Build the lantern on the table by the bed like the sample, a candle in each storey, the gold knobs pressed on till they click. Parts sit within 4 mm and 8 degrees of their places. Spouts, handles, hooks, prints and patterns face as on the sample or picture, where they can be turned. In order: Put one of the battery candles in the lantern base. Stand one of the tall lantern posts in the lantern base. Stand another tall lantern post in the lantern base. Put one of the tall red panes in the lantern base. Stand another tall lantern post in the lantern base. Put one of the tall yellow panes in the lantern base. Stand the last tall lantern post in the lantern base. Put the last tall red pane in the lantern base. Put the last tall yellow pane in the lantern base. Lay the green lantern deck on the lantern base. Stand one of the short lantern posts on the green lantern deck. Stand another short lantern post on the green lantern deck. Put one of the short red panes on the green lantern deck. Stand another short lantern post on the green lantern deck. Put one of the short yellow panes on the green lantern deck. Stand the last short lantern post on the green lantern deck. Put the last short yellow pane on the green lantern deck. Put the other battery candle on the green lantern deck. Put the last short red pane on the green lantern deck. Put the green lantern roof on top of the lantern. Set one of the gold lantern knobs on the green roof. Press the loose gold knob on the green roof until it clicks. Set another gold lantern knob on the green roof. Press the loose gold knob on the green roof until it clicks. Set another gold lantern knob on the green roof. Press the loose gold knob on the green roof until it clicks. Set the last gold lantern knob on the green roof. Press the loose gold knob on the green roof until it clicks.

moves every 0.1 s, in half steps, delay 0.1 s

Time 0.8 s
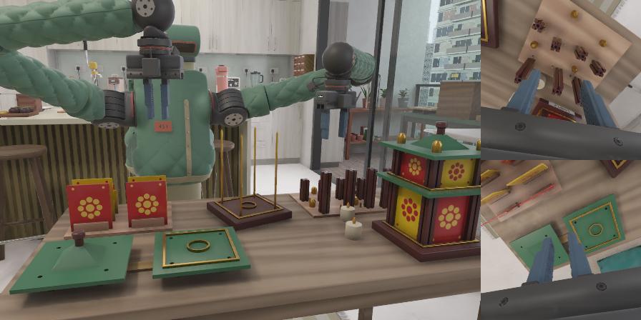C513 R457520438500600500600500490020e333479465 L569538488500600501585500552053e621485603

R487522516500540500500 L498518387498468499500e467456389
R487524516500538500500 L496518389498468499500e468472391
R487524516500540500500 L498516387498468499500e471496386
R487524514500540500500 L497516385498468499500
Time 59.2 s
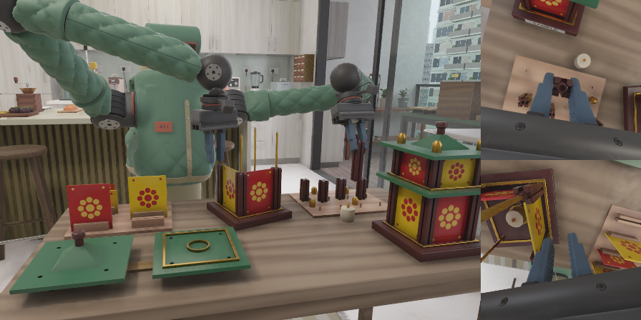C513 R482548462500600500426500433020e361457469 L580541483512589456403500474020e627507621

R415504481500462502500e424528495 L406442512500490500500
R416502478500464500500e426528500 L406442514500490500500
R416502478500464500500 L404442512500490500500
R416502478500464500500 L404444512502490500500
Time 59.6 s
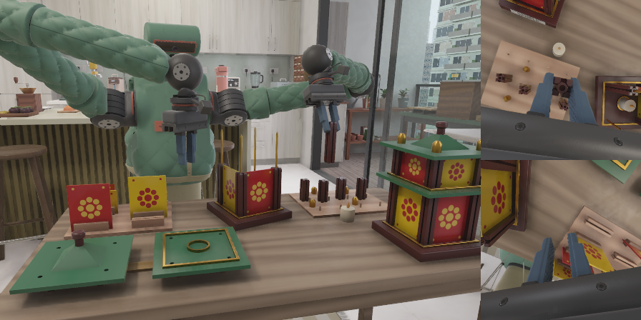C513 R465549457500600500447501415020e342463469 L561528486515589457406500467020e625497611

R414504479498462500500 L404442512502490500500
R414504479500464500500e426530511 L404442512500492502500e474428439
R414504479500464502500e427528514 L404442512500492502500e470424438
R416502478500464500500e430528518 L406444514500490500500e465424437
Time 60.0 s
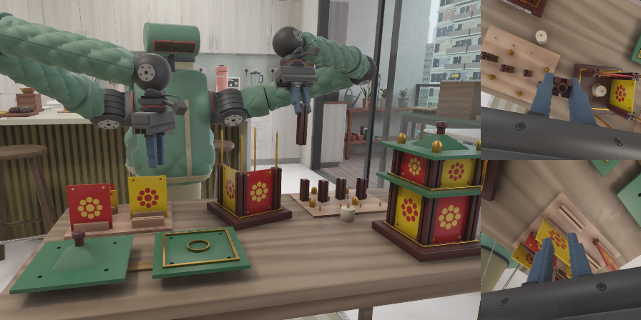C513 R447549452500600500471500404020e325469472 L541516488518589458408500461020e620482599

R416504478500462500500 L406444512500490500500e458424434
R416502478500462500500 L406444512500490500500e455422435
R414504479500464500500 L408450511500492500500e451426438
R416504478500466500500 L420464510500492500500e455436445
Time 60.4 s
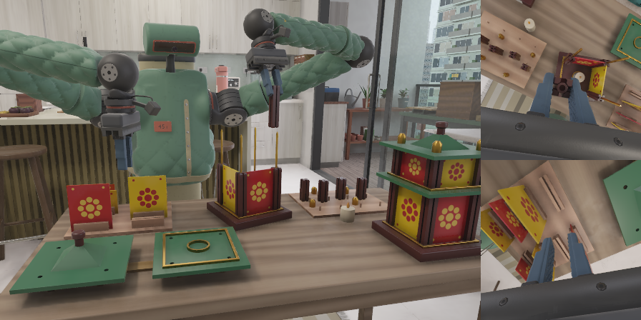C513 R430549447500600500498500400020e308475478 L522505490521589460411500454020e611467587

R423510481498466500500 L442486509500494500500
R436516483498470500500 L467504506
R458524490500480502500 L488510503
R480522495500490502500 L499506502
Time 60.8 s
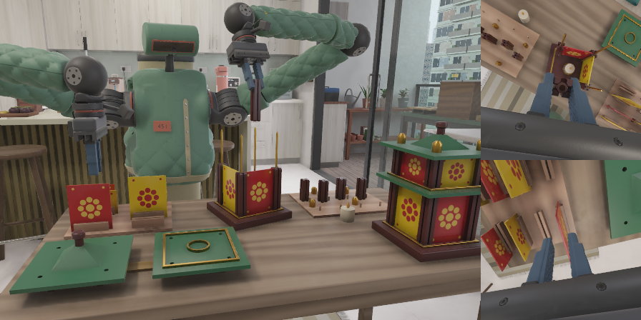C513 R416552443500600500519500402020e297482483 L513503491522589460412500452020e606461582

R494514500
R499506502
hold
hold
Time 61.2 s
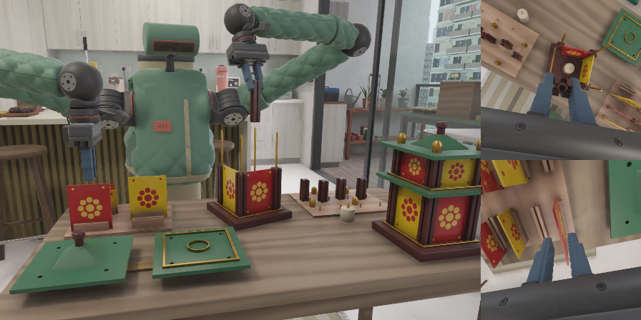C513 R415554443500600500520500402020e296483483 L513504491522589460412500452020e606461582

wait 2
R502500501 L502502501
hold
R502502501
hold
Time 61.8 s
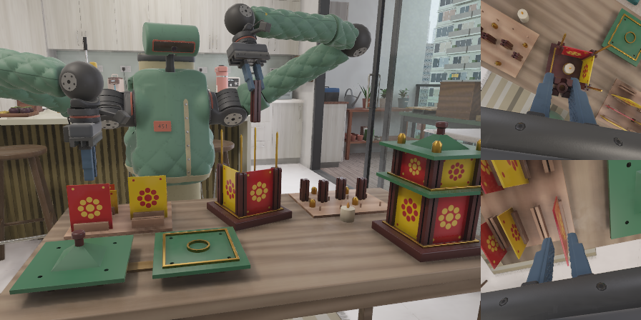C513 R415554443500600500520500402020e296483483 L514504491522589460412500452020e607461582

hold
hold
R500514502 L500514502500498500500
R500526502 L500528502
R499534502e508508492 L500534500
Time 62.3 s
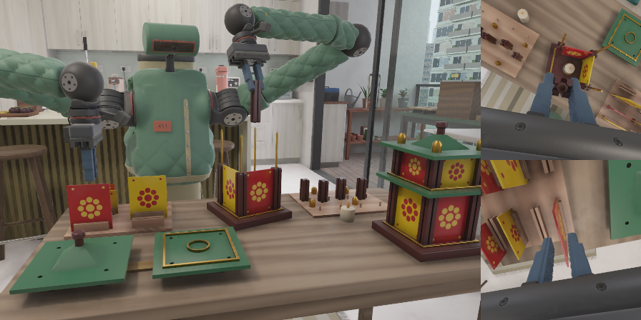C513 R415556443500600500520500402020e297485482 L514506491522589461413500451020e607462581

R499534502e508506492 L498536500
R500526502 L499550502e503512487
R500518502 L501570504e506520484
L501588504e509530477
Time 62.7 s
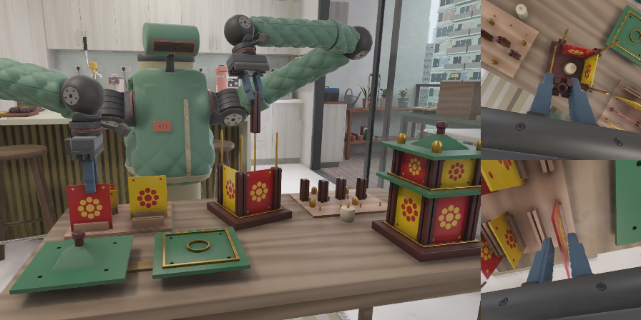C513 R415562443500600500520500402020e297486481 L514515491523589461413500451020e608465579

L500596502e507534471
R500502502 L499604502e507536469
L500602502e507536469
L500602502e504538466
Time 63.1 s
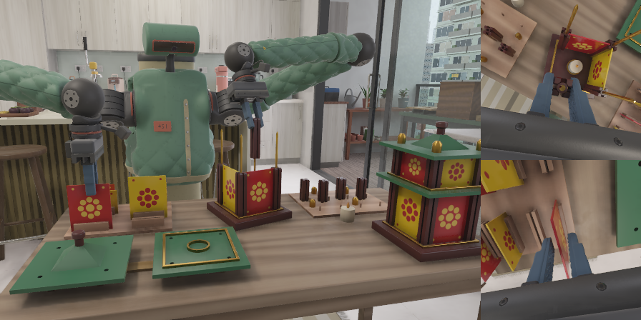C513 R415563443500600500520500402020e297486481 L514535491523589461413500451020e610472574

L499598502e503538464
L499586502e502536468
L499570502e501530473
L500550502
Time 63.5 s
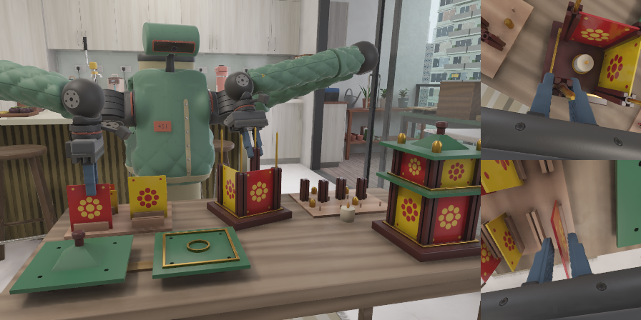C513 R415563443500600500520500402020e297486481 L514555491522589461413500451020e610480568

L500530502
L499514504
L499504502
hold
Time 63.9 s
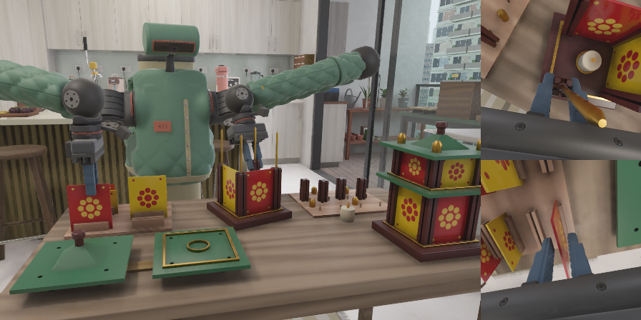C513 R415563443500600500520500402020e297486481 L514560491522589460413500451020e611482567

hold
R500500502500500500480 L500502502500500500518
hold
hold
hold
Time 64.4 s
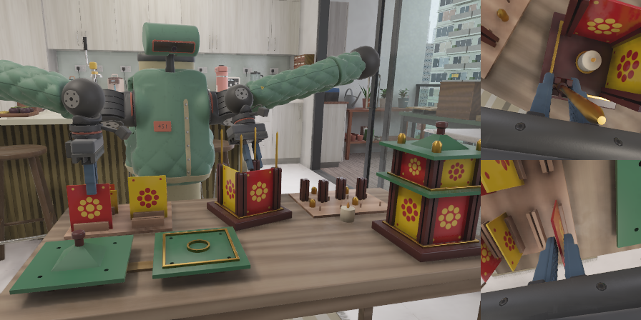C513 R415563443500600500520500402002e297486481 L514560491522589460413500451020e611482567

hold
hold
hold
hold
R499490502 L500490502
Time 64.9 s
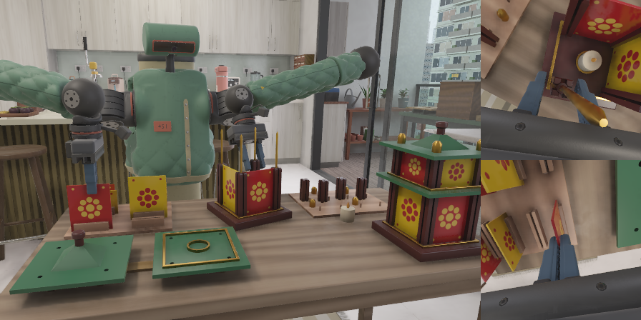C513 R415563443500600500520500402002e297486481 L514560491523589461413500451038e611482567

R499472502 L500470502
R500452502 L499452502
R503434503 L499440502e496470517
R512422507e516464504 L500426502e493464520
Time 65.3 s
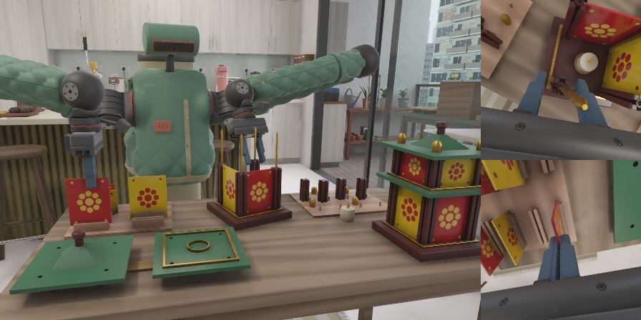C513 R415556443500600500520500402002e297483483 L514553491522589461413500451038e610478570

R526410514500498500500e525454502 L500408502e492462525
R543406522500496500500e538450494 L503396503e495464528
R555410529500494500500e549450490 L511394503502500501500e496468534
R567418536500492500500e560448485 L534416506507502504500e512490546
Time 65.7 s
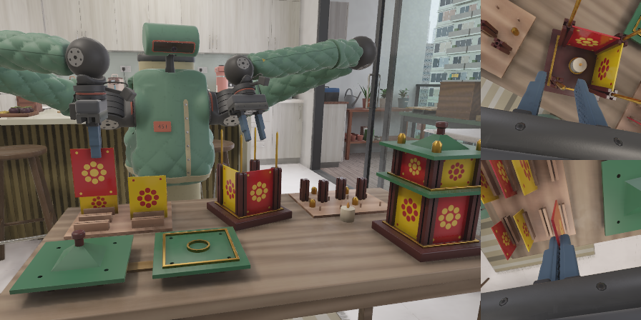C513 R422537446500600500522500402002e303473483 L514533491522589461413500451038e610470577

R576428540500492500500e569450480 L569460511512502507500e531530564
R583440543500492500500e575454479 L595506517517502508500e543560572
R590446545500492500500e581454479 L603536517517504510500e543572572
R590450547500492500500e586456480 L599548516517504510500e537572565
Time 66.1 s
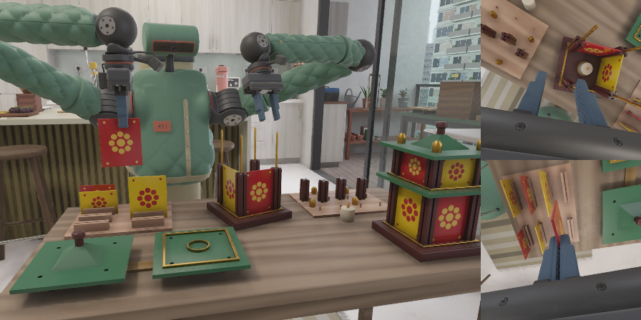C513 R438522454500600500527500404002e317462480 L529527493517594469412500453038e618480593

R589458548500492500500e588460482 L595550517517504508500e531568558
R589460548500490500500e591462483 L596552519518504508500e525564556
R586460546500490498500e589464485 L593548517518504508500e519554549
R587462548500490498500e592466489 L593548515518504508500e515550544
